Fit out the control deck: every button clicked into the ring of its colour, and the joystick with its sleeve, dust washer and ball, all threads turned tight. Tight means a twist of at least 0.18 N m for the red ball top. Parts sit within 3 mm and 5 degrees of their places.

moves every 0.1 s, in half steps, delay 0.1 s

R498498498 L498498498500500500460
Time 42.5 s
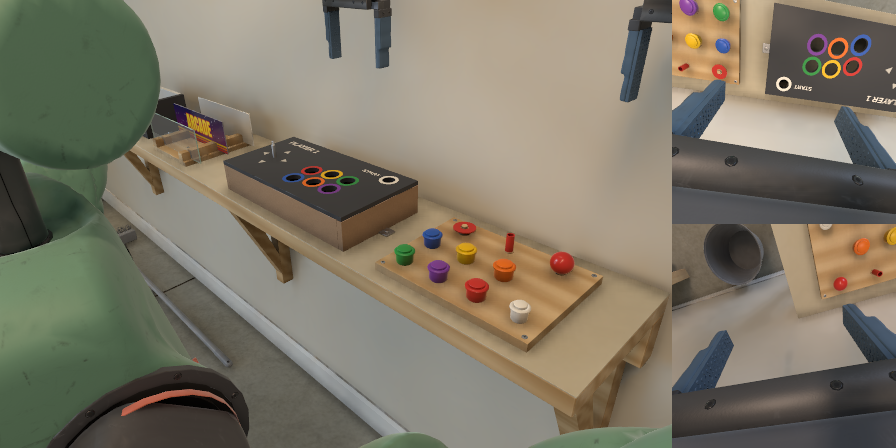C529 R585545376500600500440500580110e583510251 L504545462500600500440500580110e385511499

R506498491 L502508490500500500460
R516498478 L506522479500498500460
R536500460 L513542462500498500460
R553502440e503530460 L520562447500496500460e542498503
R563502428e500532451 L524578435500496500467e551496501
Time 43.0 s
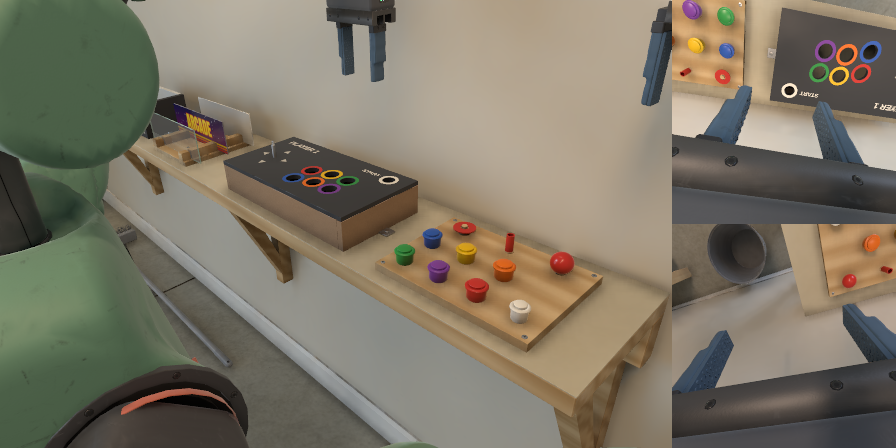C529 R590545371500600500440500580110e584513248 L506552457500600500439500579052e388511499

R562500426e500536451 L527584430e561496501
R551502440e502532464 L526584432500498500500e567498502
R538500458e502522478 L524584433e571498500
R521498475e502512490 L522588435500498498500e575502499
L521590437500496498500e578504497
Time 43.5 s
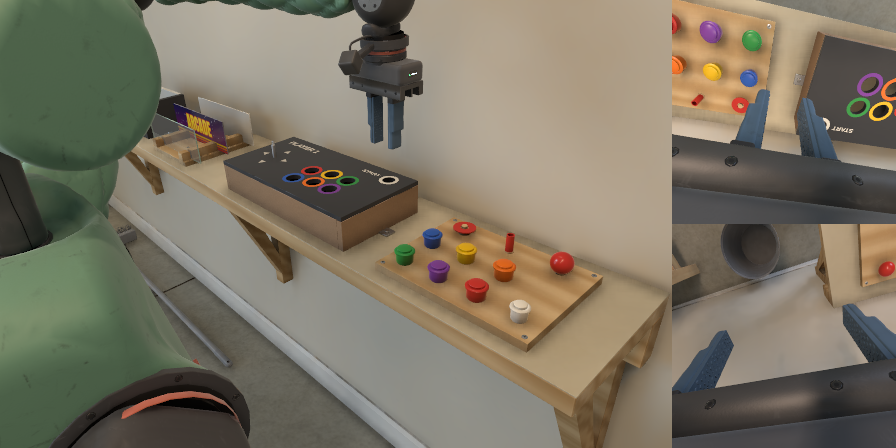C529 R605546355499600500440499580110e583521235 L514575439499600501437499578029e401509499

L520594443e580508498
L517590452498498500500e577514499
L510580465498498500500e564518503
L505558481498496498500e544518504
L499534492
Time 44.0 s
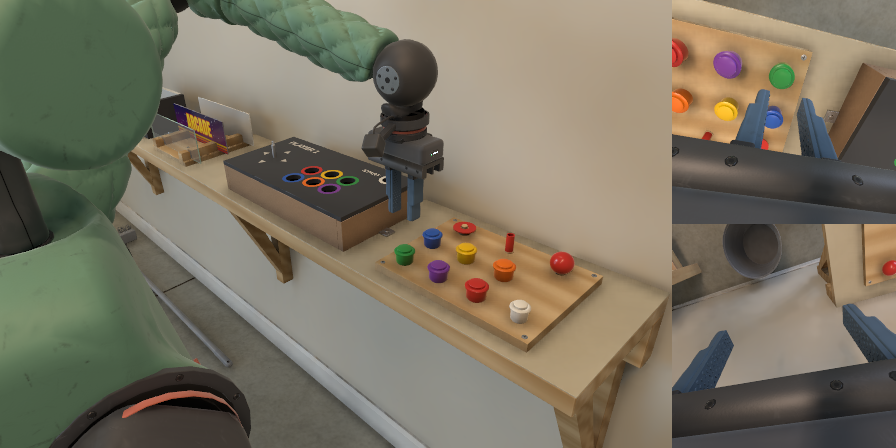C529 R605546355500600500440500580110e583521234 L519599427499600500435499576029e420510498

hold
L496498501500500500500
L498496500
R498498500
hold
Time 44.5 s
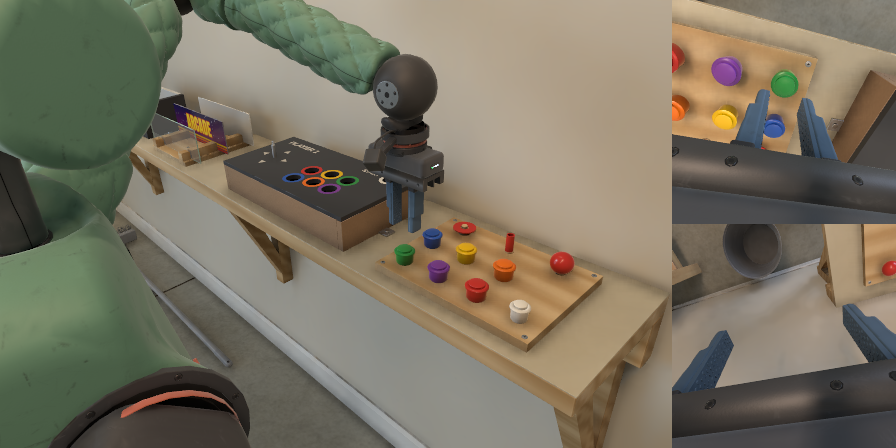C529 R605546354500600500440500580110e583521234 L519602426500600500435500576029e422511498

hold
R494494501 L495496503
hold
L496496501
hold
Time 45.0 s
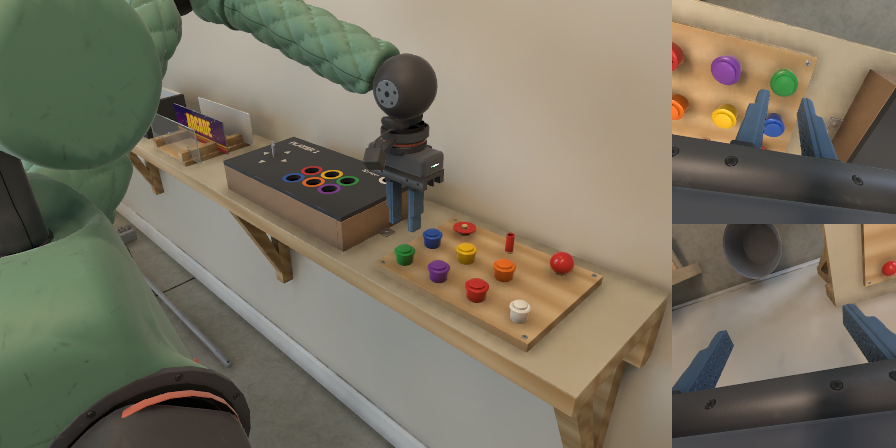C529 R605546355500600500440500580110e583521234 L519602426500600500435500576029e422512499

hold
L498514500
L498530500
L498542500
L496542501
L496534501e520514503
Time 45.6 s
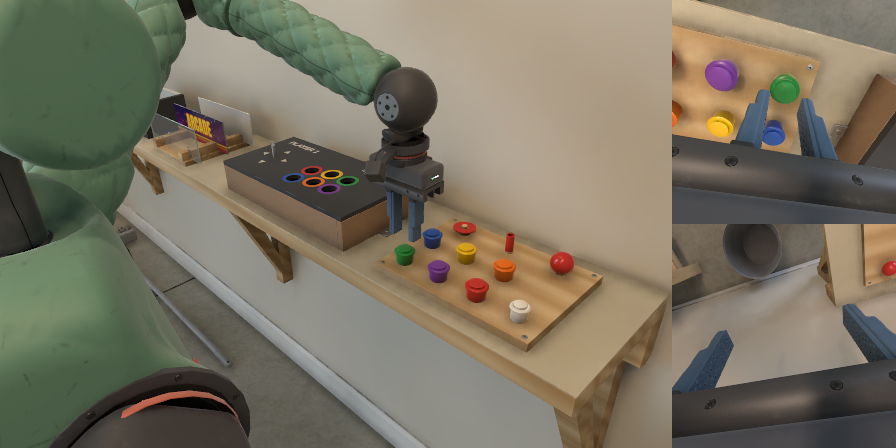C529 R605546354500600500440500580110e583521234 L519608426500600500435500576029e424514500

L496522499
L498508500
L498502500
hold
L496498499500500498485
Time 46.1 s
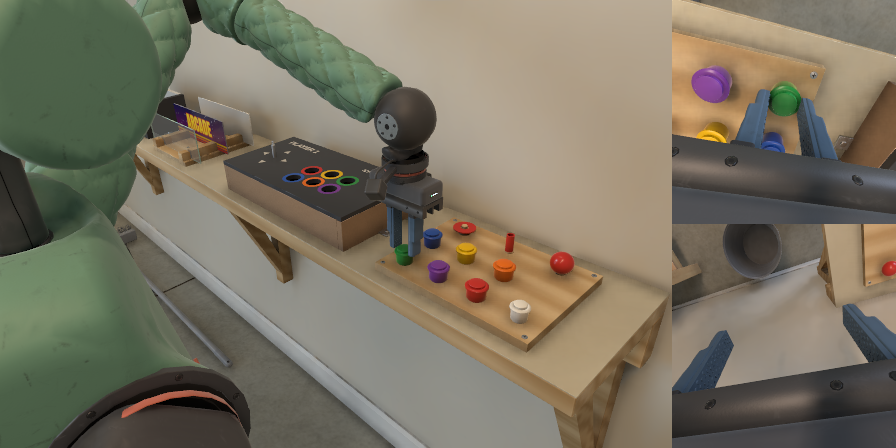C529 R605546354500600500440500580110e583521234 L519613426500600500435500576029e426515500

hold
L498498500500500500500
hold
L498490500
L496474501
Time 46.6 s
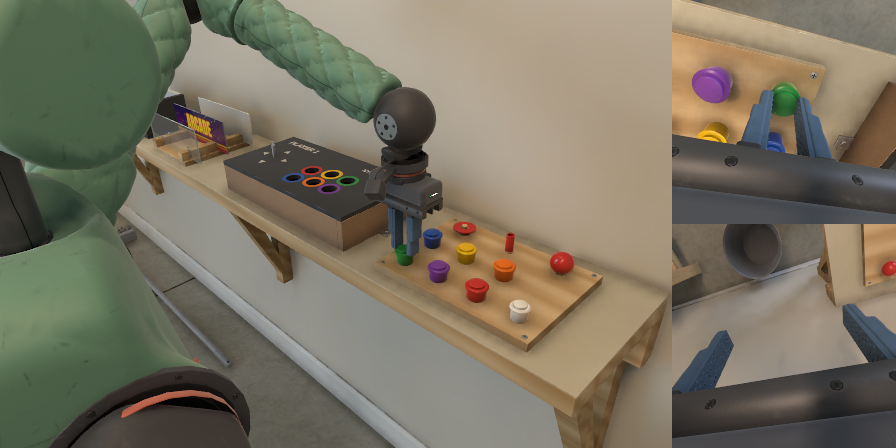C529 R605546355500600500440500580110e583521234 L519613426500600500435500576023e426515500

L495450503
L494426509e475482494
L487420526e458486499
L476426553e437500509
L466446577e426518519
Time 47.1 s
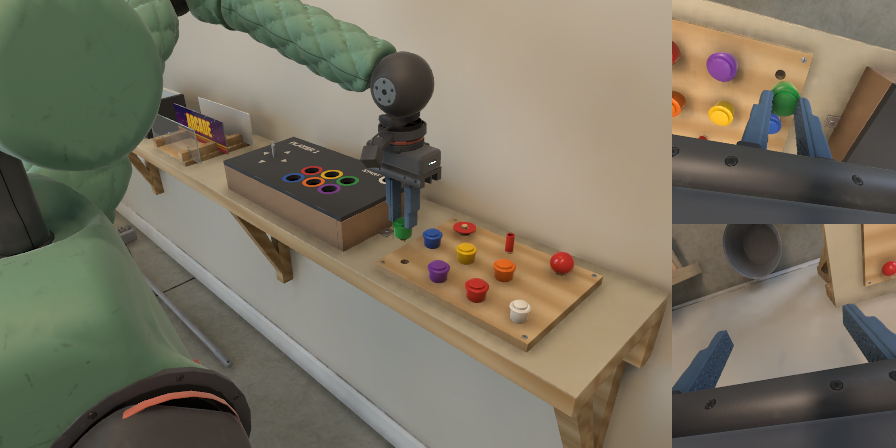C529 R605546354500600500440500580110e583521234 L518599428500600500435500576023e418512499

L462470591e423532523
L461486595e427540524
L461494595e431544522
L459498594e432544518
L459500594e434544515
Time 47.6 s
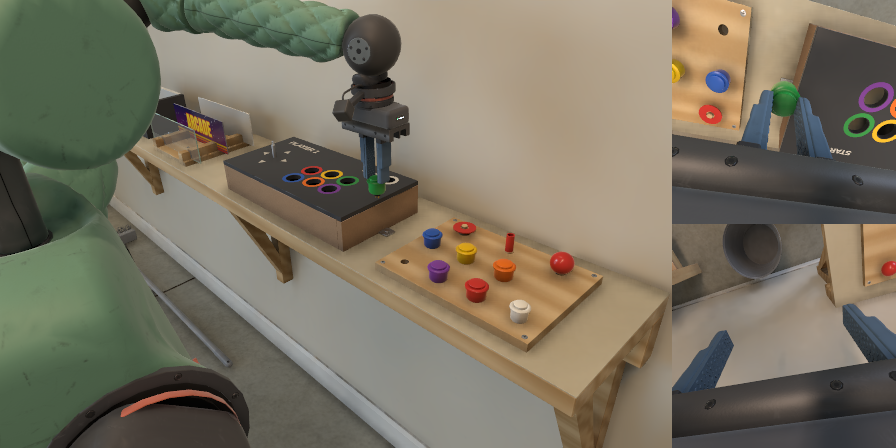C529 R605546355500600500440500580110e583521234 L509592452501600500435500576023e395520505

L461498593e441542512
L462498587e447542511
L467500573e458534507
L476500553
L486498532
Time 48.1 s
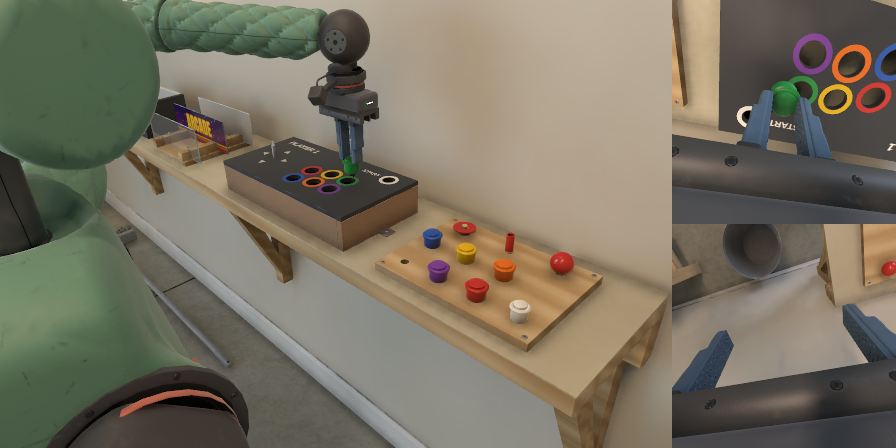C529 R605546355500600500440500580110e583522234 L499592476500600500435500576023e376531508

L494498511
hold
hold
hold
hold
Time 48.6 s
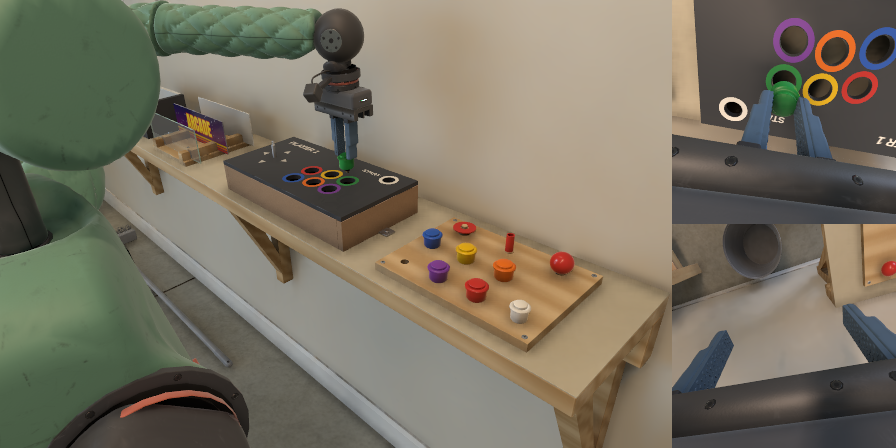C529 R605546355500600500440500580110e583522234 L497592480500600500434500576023e374533508

hold
L499496496
hold
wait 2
L498512500
L498526500
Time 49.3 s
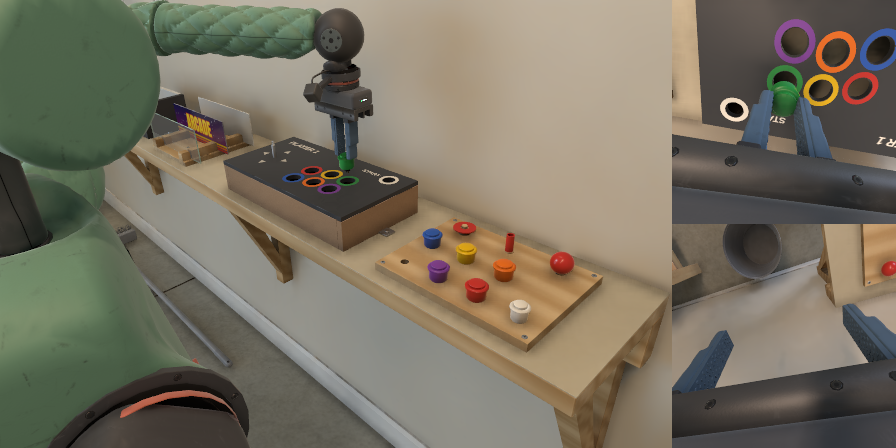C529 R605546355500600500440500580110e583522234 L497592479500600500434500576023e374533508

L498532500
L498530500
L498526500e513504504
L498522500e514500502
L498518498
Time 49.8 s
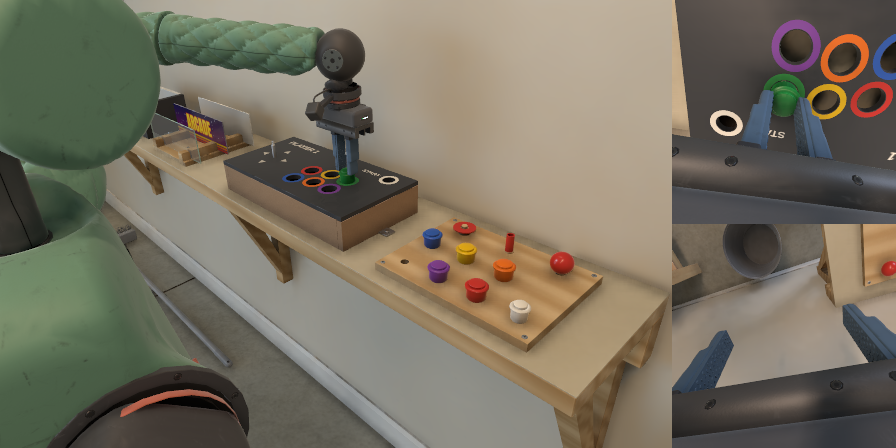C529 R605546355500600500440500580110e583521234 L497601480500600500434500576023e374536509

L498520498
L498520500
L498520500
L498524498
L498532498e517522509
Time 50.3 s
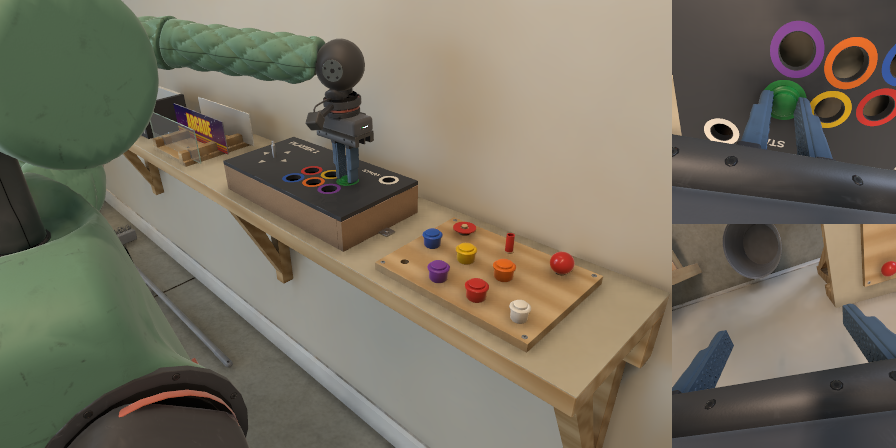C529 R604546355500600500440500580110e583521234 L497604480501600501434500576023e375537510

L498534498
L498532498
L498522498e511520508
L498510498e509518508
L498500498
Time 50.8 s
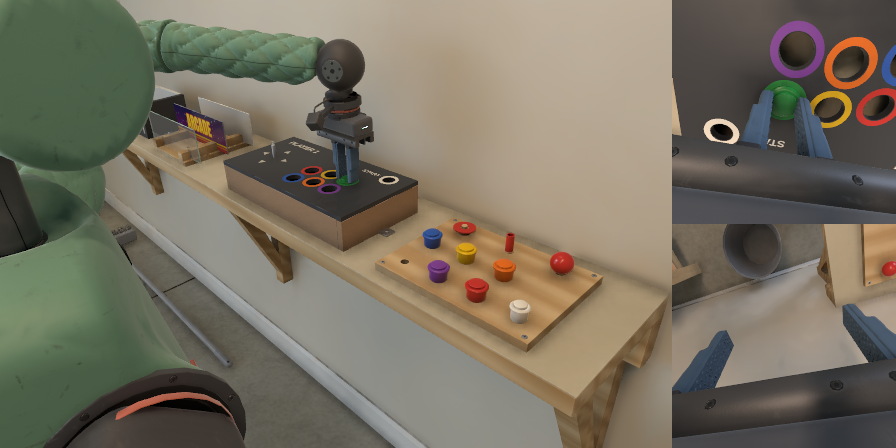C529 R605546355500600500440500580110e583521234 L497604480500600501434499575023e375539510

L498494498
L498492498
hold
hold
hold
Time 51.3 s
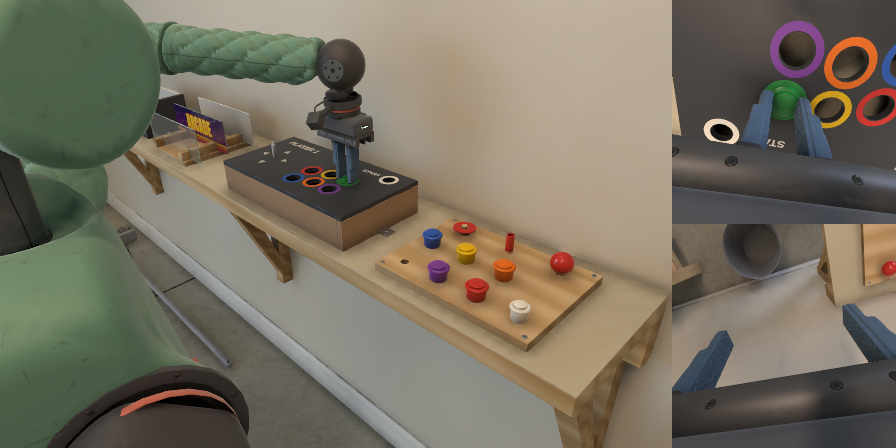C529 R605546355500600500440500580110e583521234 L497604480500600500434500576023e375540511

L500492498500500500510
L500492498500500500507
hold
L498494498
L498496498
L503486494
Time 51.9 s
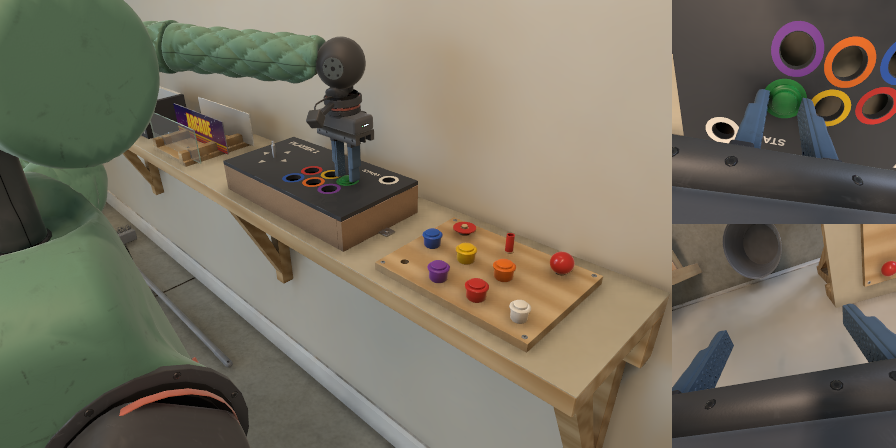C529 R605546355500600500440500580110e583521234 L497604480500600500434500576030e375540511

L509474485
L526468466
L542472446e570460496
L555484429e589454493
L563494422e599458493
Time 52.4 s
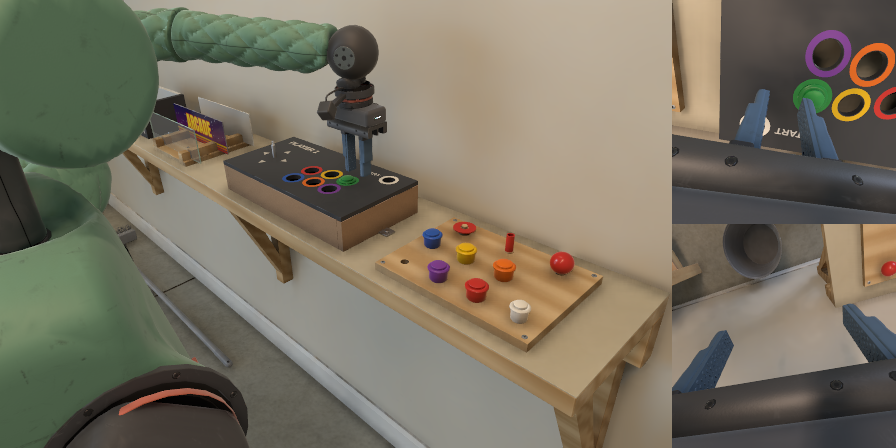C529 R605546355500600500440500580110e583521234 L504598471500600500434500575030e382535510

L563502422e603464492
L562502424e604468488
L560504423e604472484
L560506423e605476482
L556506427e601480479
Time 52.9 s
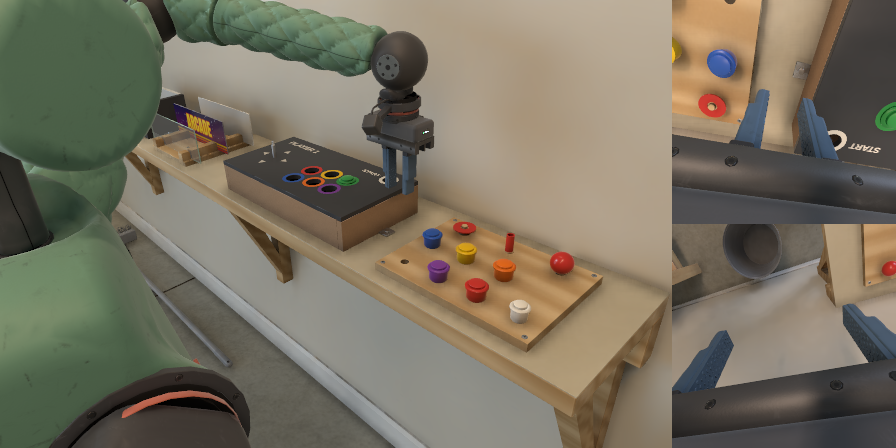C529 R605546355500600500440500580110e583522234 L521599451499600501434499575030e407524507

L552506434e591486479
L537510452e572494484
L521512471e548502490
L508506487
hold
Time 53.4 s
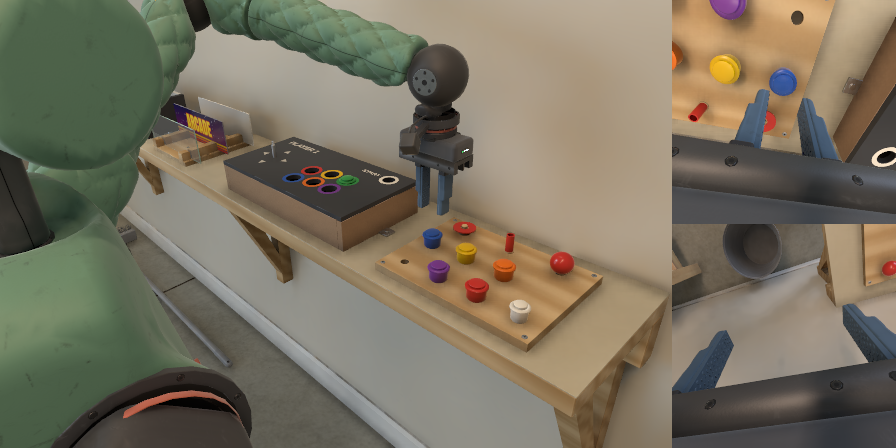C529 R605546355500600500440500580110e583521234 L532602437499600500434499575030e426519502

hold
hold
L498498500
hold
hold
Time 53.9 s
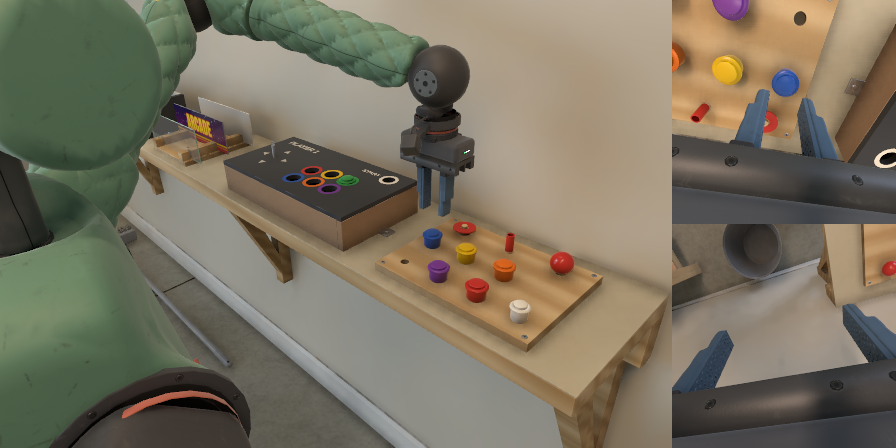C529 R605546354500600500440500580110e583521234 L533602437500600500434500576030e427519502

L495498503
hold
hold
hold
L498514500
L496530499
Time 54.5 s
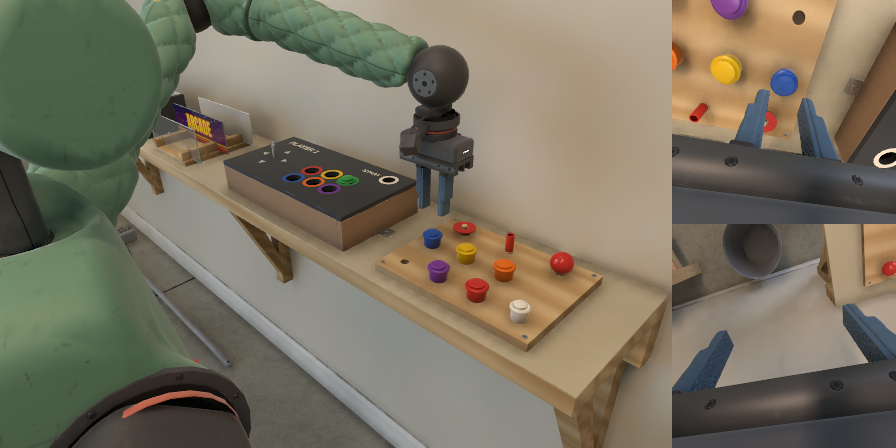C529 R605546355500600500440500580110e583521234 L532602438500600500434500576030e427520502

L496542499
L496542499
L496532501e518516503
L496522501e514510500
L498510500
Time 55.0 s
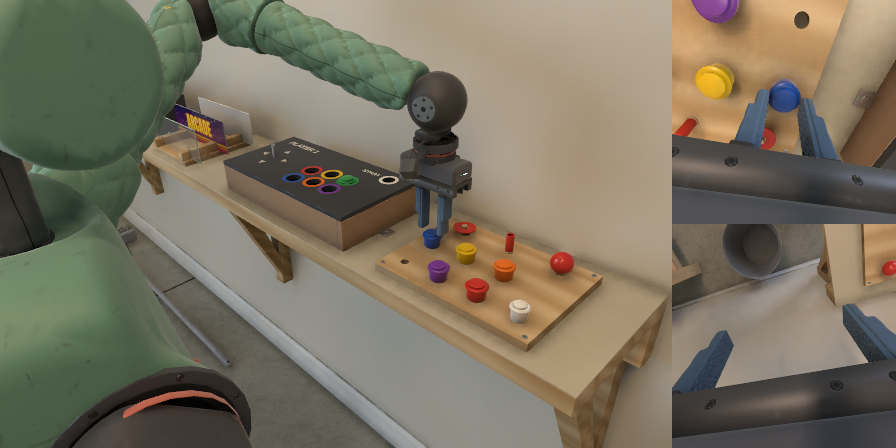C529 R605546355500600500440500580110e583521234 L532612438500600500434500576030e429524503

L498502500
L498500500500500500484
hold
hold
hold
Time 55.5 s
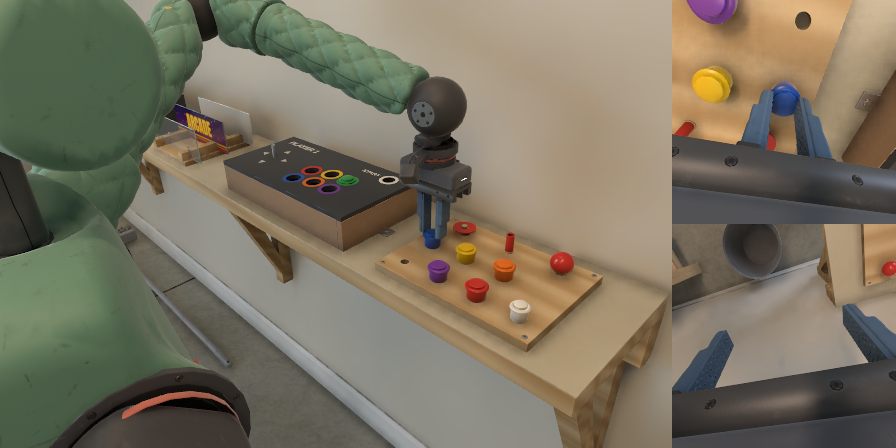C529 R605546354500600500440500580110e583521234 L532613437500600500435500576023e430524503

L498498502
L498480502
L496458501
L489426506
L475410516e460476497
L451420536e432484506
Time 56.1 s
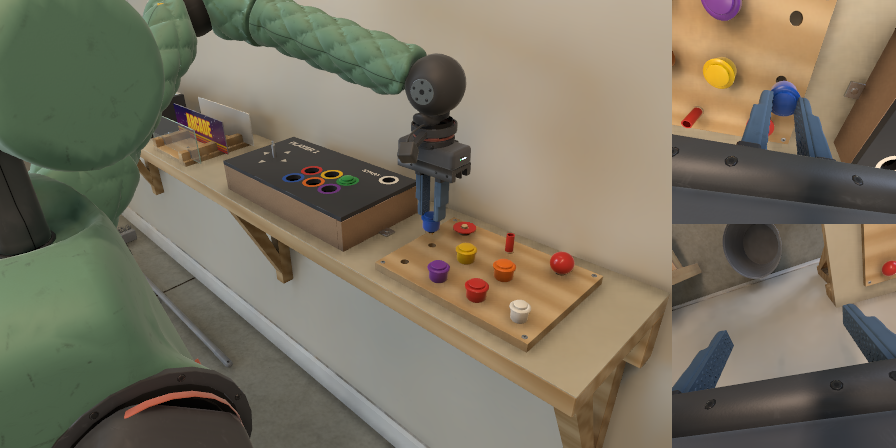C529 R605546355500600500440500580110e583521234 L531602439500600500434500576023e426521503

R496496501 L429440557e410504517
L415466568e399526523
L410486573e392538524
L408496575e393546520
L410498572e396548516
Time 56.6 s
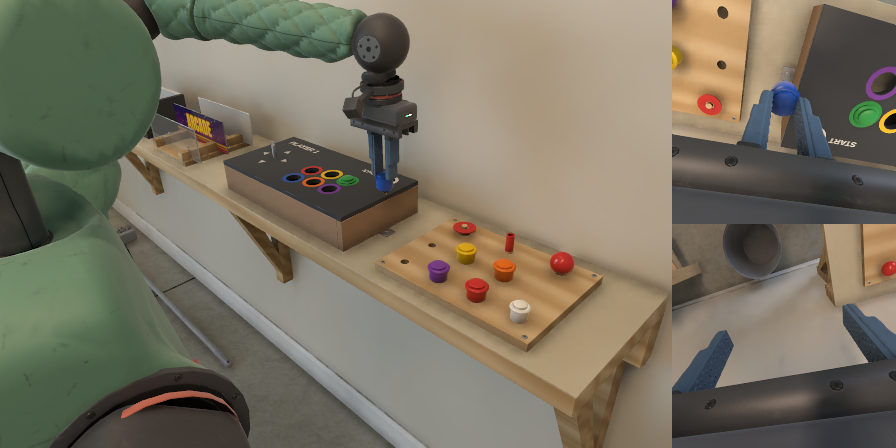C529 R605546355500600500440500580110e583521234 L511592455501600500434500576023e399523507

L408498571e392554511
L408498571e395558506
L408500573e396564502
L408500573e399566496
L411500570e406566492
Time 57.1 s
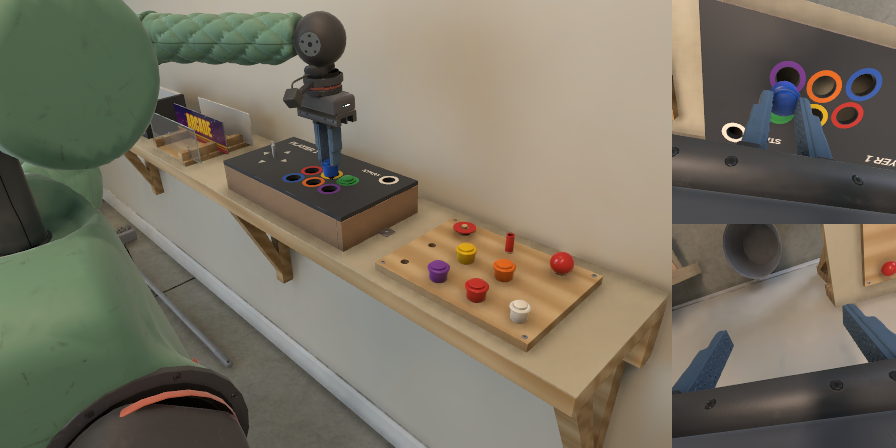C529 R605546355500600500440500580110e583521234 L487592474500600500434500576023e368539509

L420498563e417562489
L436498550e441548490
L458498533
L479498515
hold
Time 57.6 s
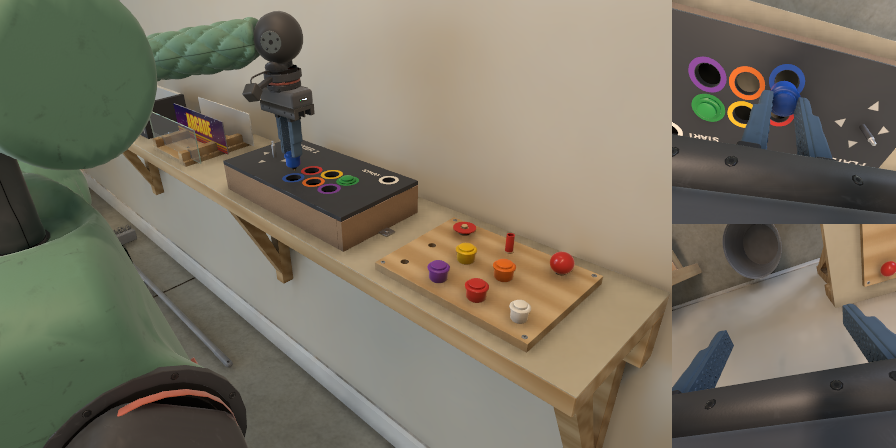C529 R604546355500600500440500580110e583521234 L470592488500600500435500576023e347554506

hold
hold
L498496498
hold
hold
L501494496
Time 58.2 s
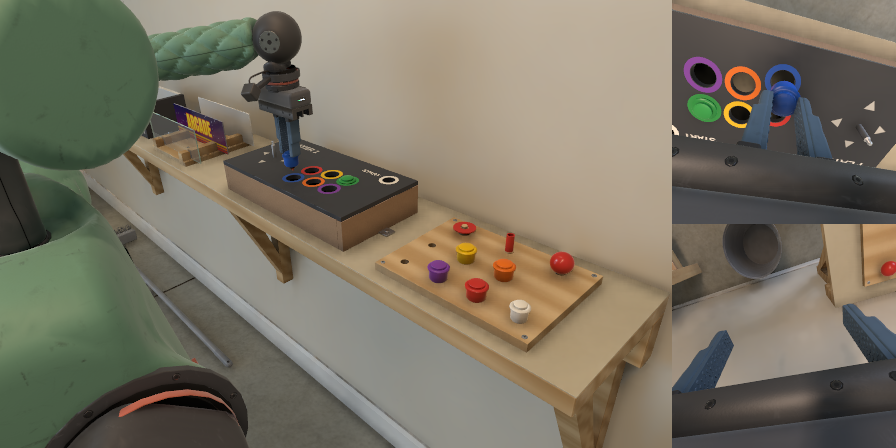C529 R605546355500600500440500580110e583521234 L470592488500600500434500576023e346555505

hold
hold
hold
L498512498
L498524498
L498530498
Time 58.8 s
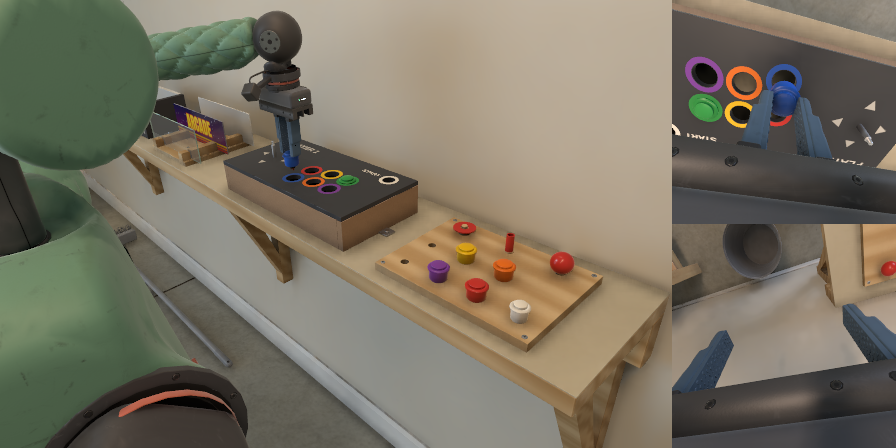C529 R605546355500600500440500580110e583521234 L470593488500600500434500576023e346555505

L498530498
L498526498
L498522498
L498520498
L498520498
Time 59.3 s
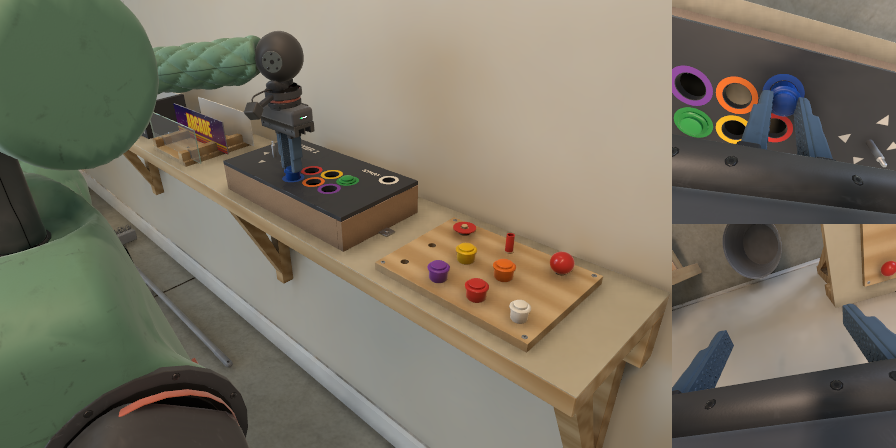C529 R605546355500600500440500580110e583521234 L470601488500600500434500576023e345558506

L498520498
L500518498
L500526498
L498534498e506502503
L498534498e504500503
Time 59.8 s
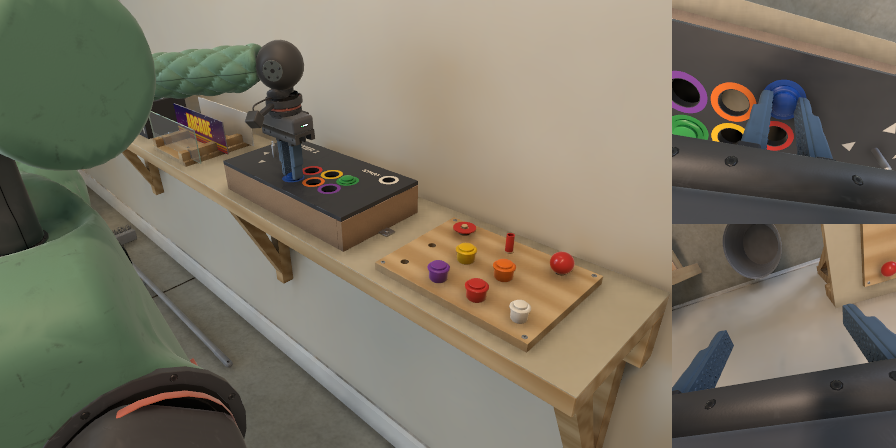C529 R604546355500600500440500580110e583521234 L470604488500600501434500575023e345559506

L498532498
L498520498
L498508498
L498500498
L498494498
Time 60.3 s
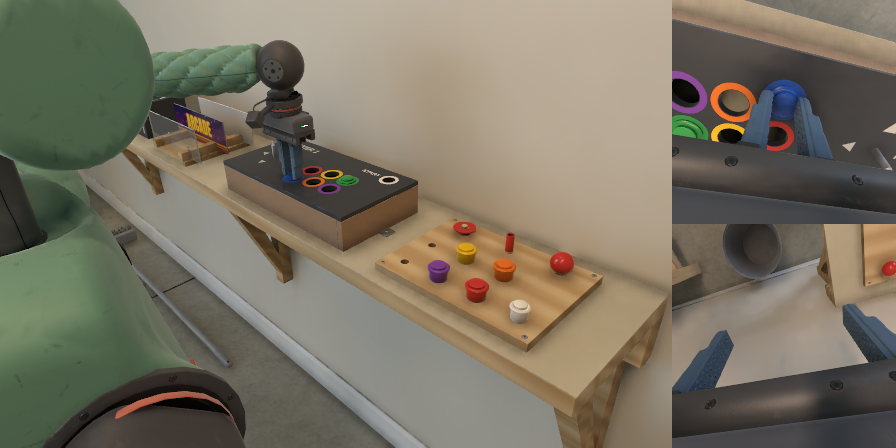C529 R605546355500600500440500580110e583521235 L470604488500600501434499576023e345559506

L498492498
hold
hold
hold
L498492498500500498510
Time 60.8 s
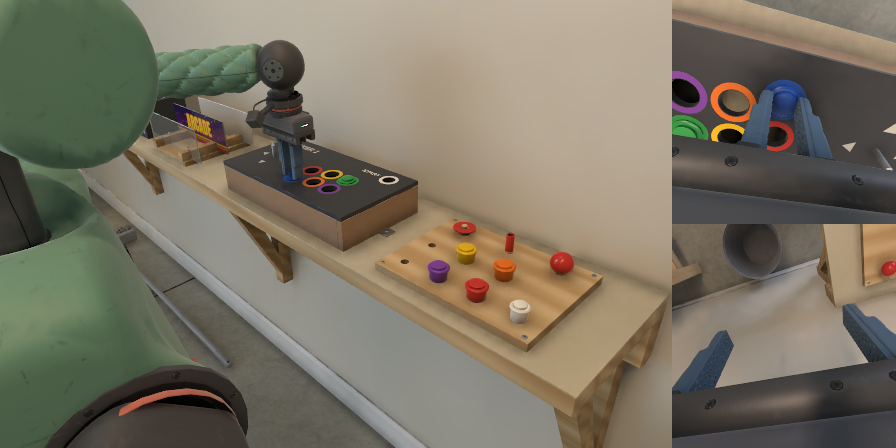C529 R605546355500600500440500580110e583521234 L470604488500600500434500576023e345559506

L498492498500500498507
hold
hold
L500496498
L505484493
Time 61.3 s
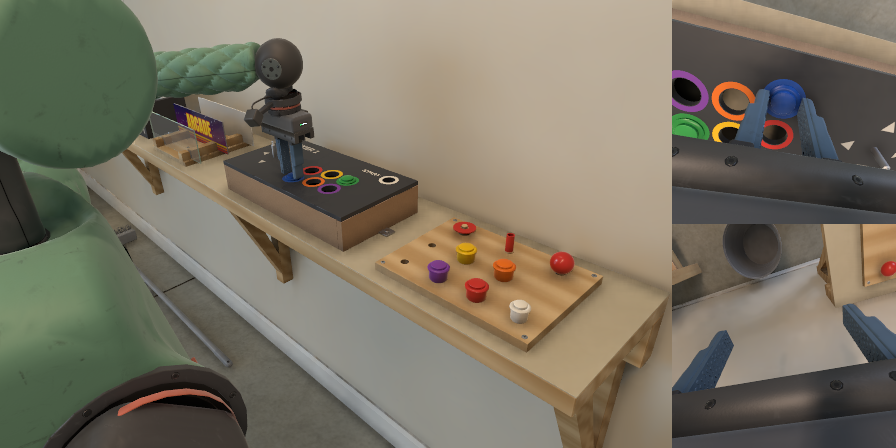C529 R605546355500600500440500580110e583521234 L470604488501600500434500576030e345559506

L513470482
L532464459e549452511
L548470435e573434513
L561482419e591428514
L566494416e597432513
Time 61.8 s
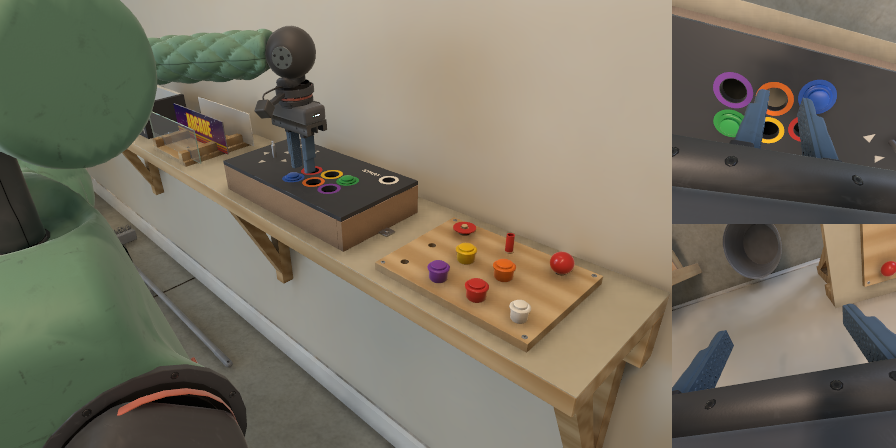C529 R605546355500600500440500580110e583521234 L478597478500600500434500576030e353550507

L566500414e604436510
L566500412e613436506
L566502414e616440500
L566500414e616444496
L566500414e617450492
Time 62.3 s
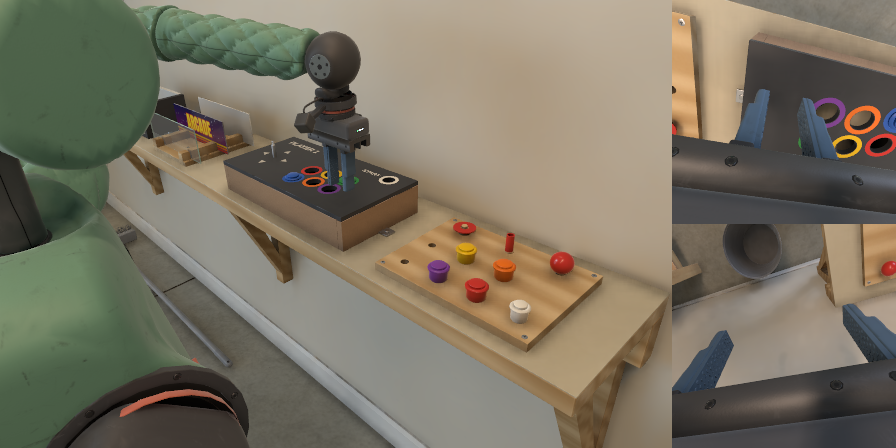C529 R605546355500600500440500580110e583521234 L496598455500600501434500575030e380533509

L566502416e620454487
L564502416e621460481
L566502414e624462475
L566502416e623468471
L563500418e617474468
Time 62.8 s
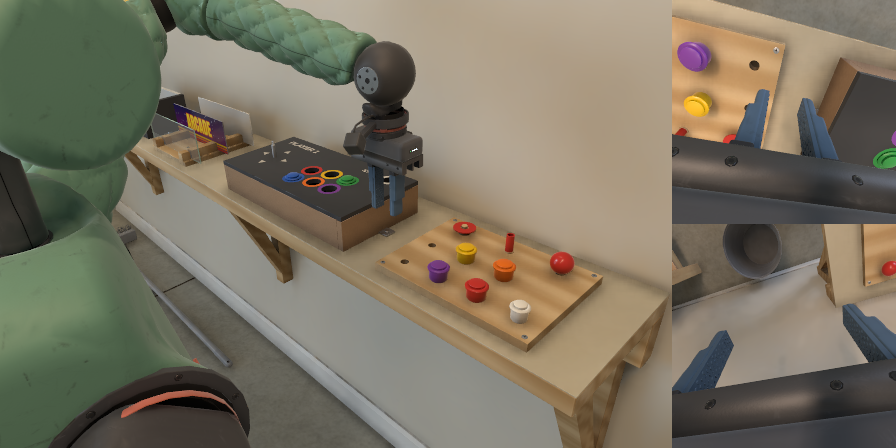C529 R605546355500600500440500580110e583521234 L514599432500600501434499576030e411519504

L563502420e616478464
L558506427e606486464
L542508444e582494472
L527510464
L509508485
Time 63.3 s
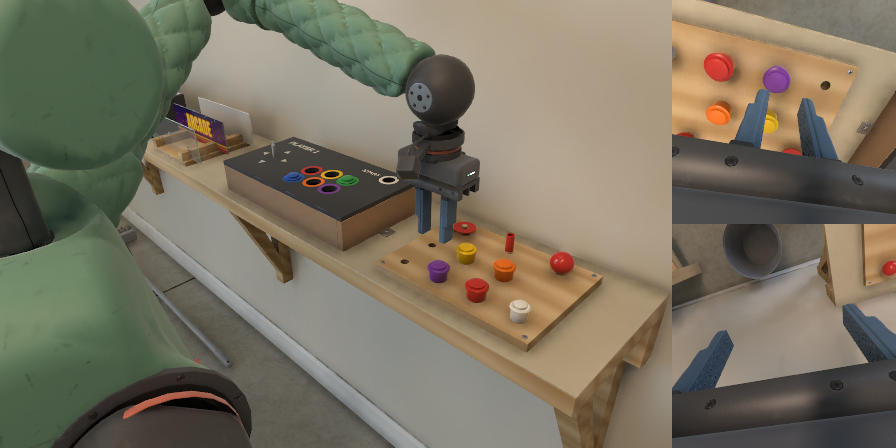C529 R605546354500600500440500580110e583521234 L530601414500600501435500576030e437512495

L501502496
hold
hold
hold
hold
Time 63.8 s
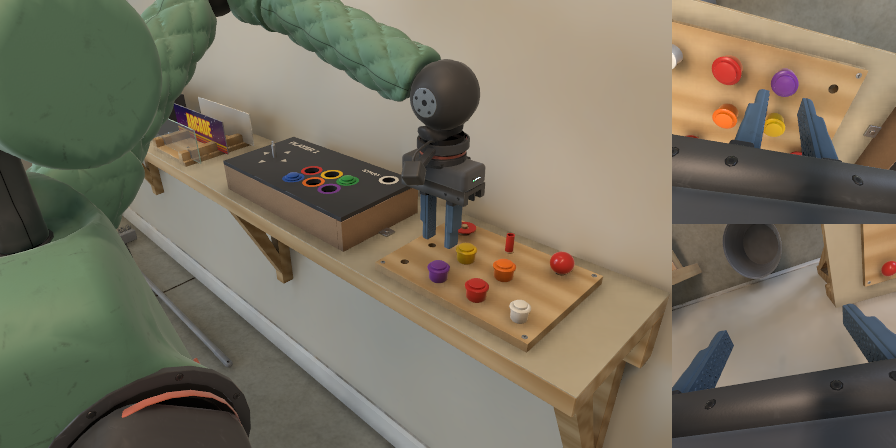C529 R605546355500600500440500580110e583521234 L531602413500600500435500576030e440512494

L498498502
L495500503
hold
hold
L498496500
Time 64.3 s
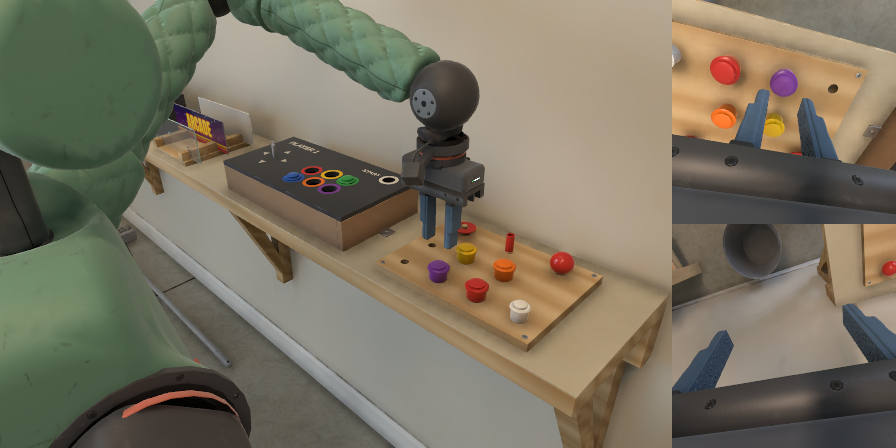C529 R605546355500600500440500580110e583521234 L530602413500600500435500576030e440513494

hold
L498506500
L498522500
L498534500
L498542500
L496538499e522518500
L496528499
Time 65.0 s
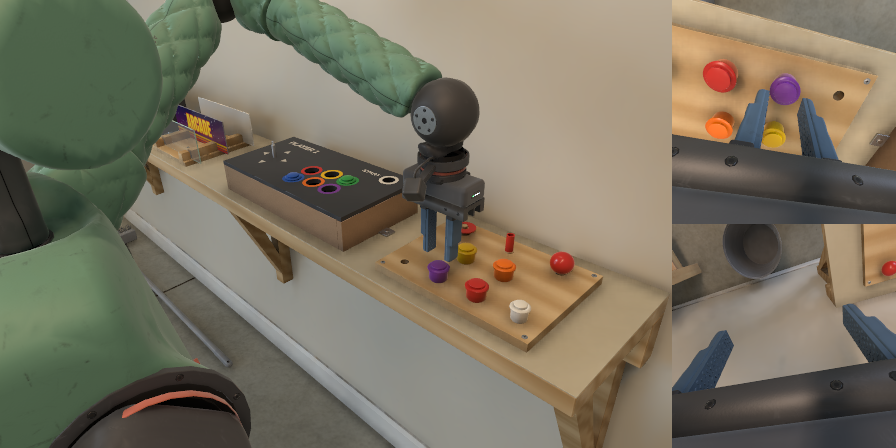C529 R605546355500600500440500580110e583521234 L531609413500600500435500576030e443516495

L496514499500500500500
hold
hold
L498500502500500500485
hold
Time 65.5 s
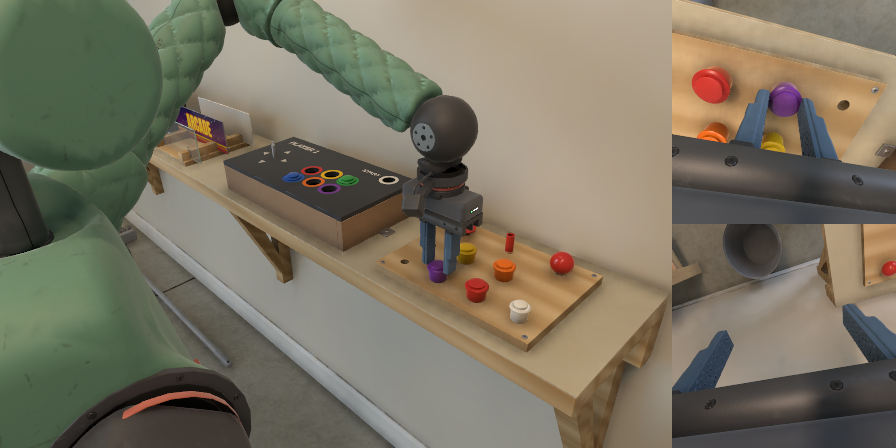C529 R605546355500600500440500580110e583521234 L530613413500600500435500576030e444517495

hold
hold
L498490500
L498472500
L495446503
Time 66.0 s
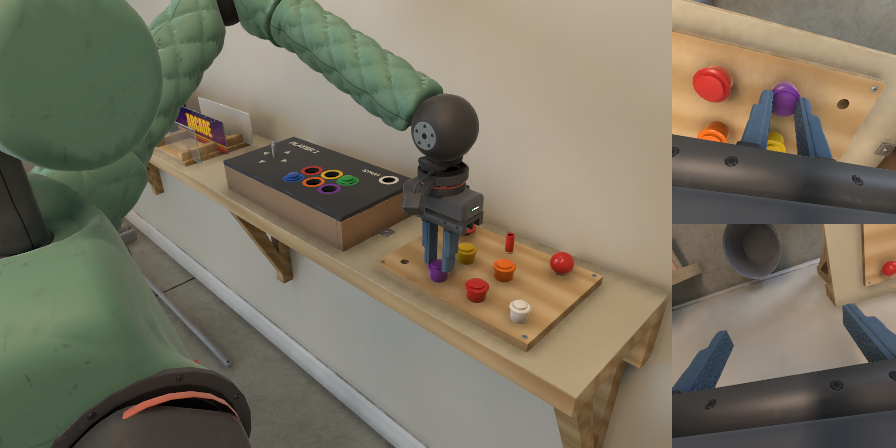C529 R605546355500600500440500580110e583521234 L531612413500600500435500576023e444517495

L490424510e470478499
L477418526e450480505
L461426550e426494519
L447448572e409514533
L438470585e404528538
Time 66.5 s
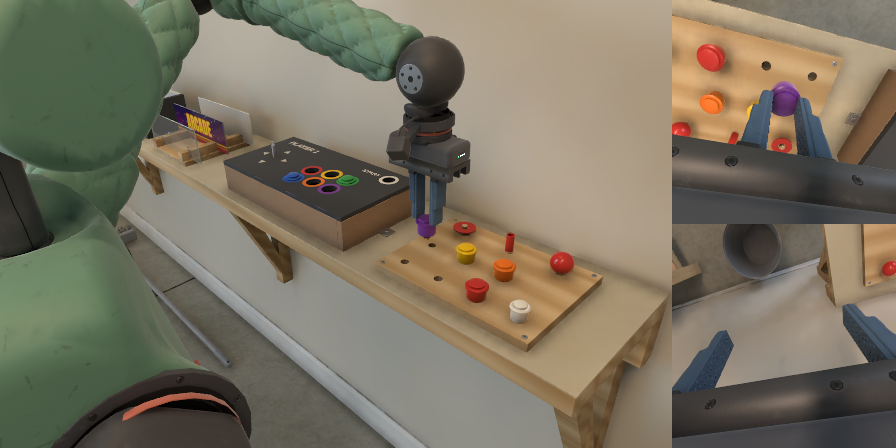C529 R605546354500600500440500580110e583521234 L525594420500600500435500576023e431512496

L435486590e404536536
L435494590e403540534
L434498588e403546530
L434500588e404548524
L436500586e405550520
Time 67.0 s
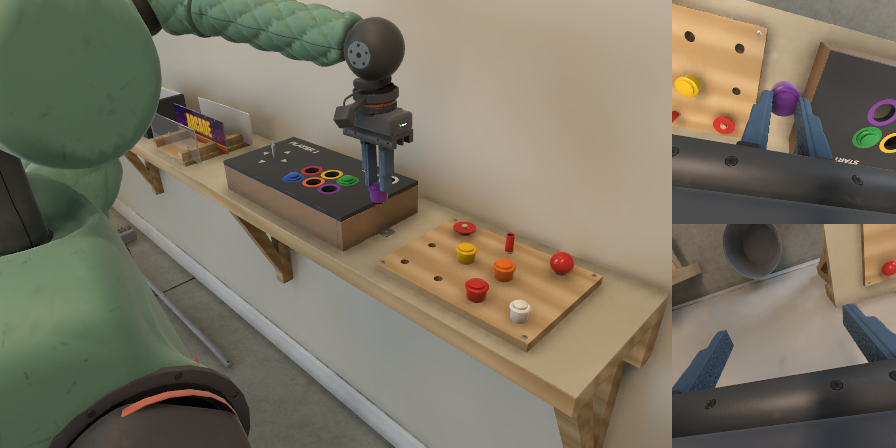C529 R605546355500600500440500580110e583521234 L508592444500600500435500576023e402521506

L436498586e410552515
L436500586e413554511
L438500585e417554508
L449498570e434546505
L463498550e457530501
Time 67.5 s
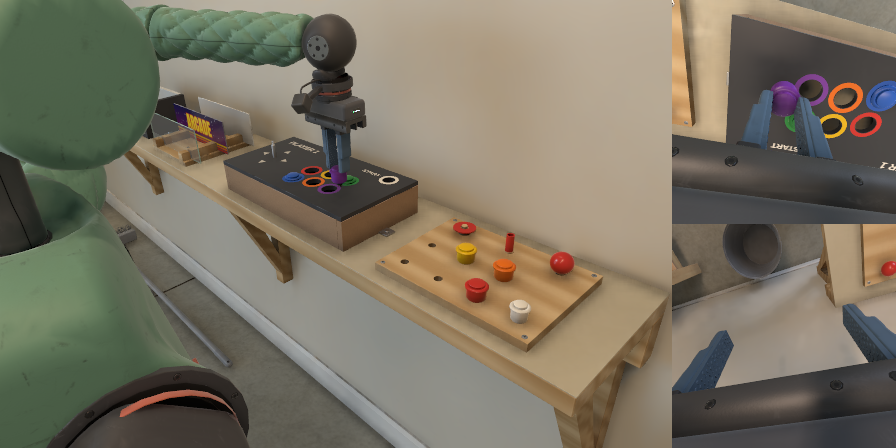C529 R605546355500600500440500580110e583521234 L492592467500600500435500576023e375535509

L479498529
L492496511
L498496500
hold
L498498498
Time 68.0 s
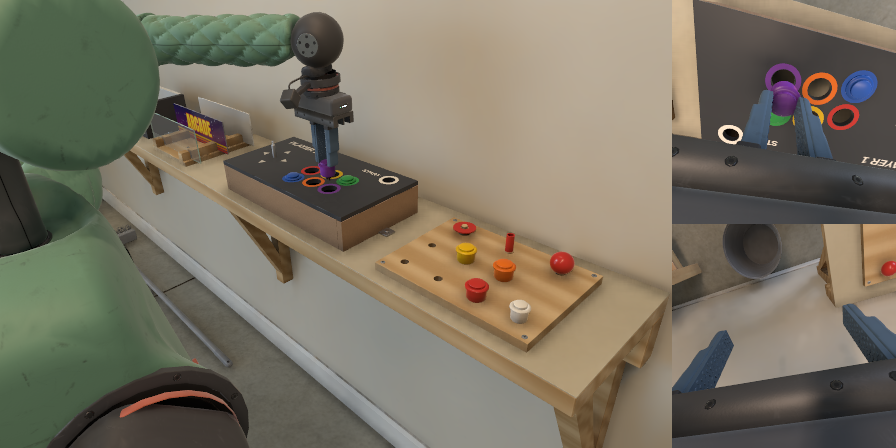C529 R605546355500600500440500580110e583521234 L488592472500600500435500576023e367540509

hold
L498500498
L498510498
L498524498
L498530498
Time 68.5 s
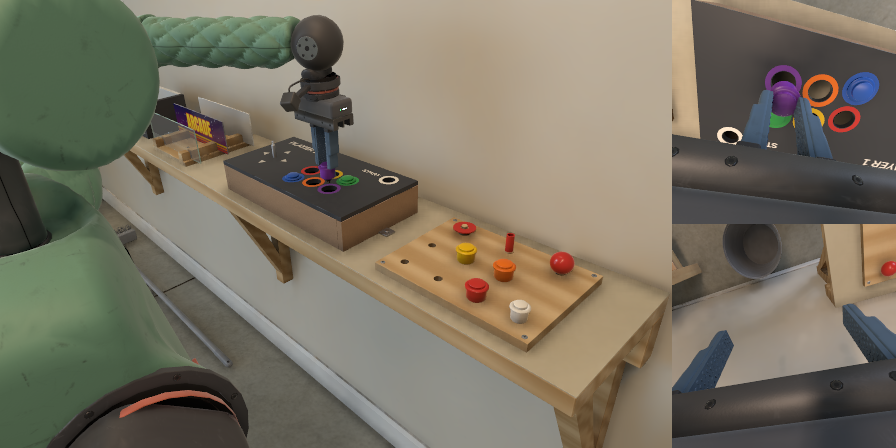C529 R605546355500600500440500580110e583521234 L488594472500600500434500576023e367540509

L498530500
L498526500
L498522498
L498520498
L498522500e512500502
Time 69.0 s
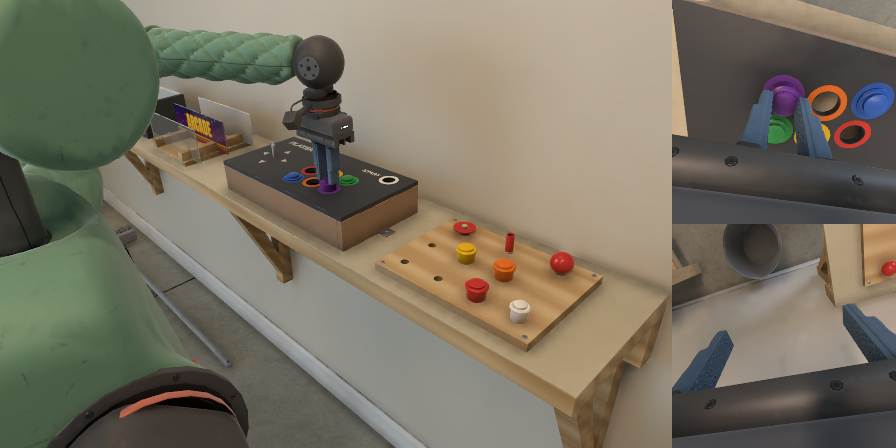C529 R605546355500600500440500580110e583521234 L488602472500600500434500576023e367543510

L498520500
L498520500
L498528500
L498534500
L498534500
